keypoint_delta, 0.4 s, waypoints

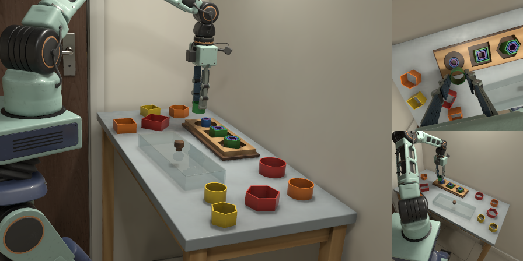R 35 411 1554, 0 100 0, 38 0 -93, 43. Base. Camera 522, 2 31 95, 100 -6 0

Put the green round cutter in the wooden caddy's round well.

R526513514503499498500500506 B500500500
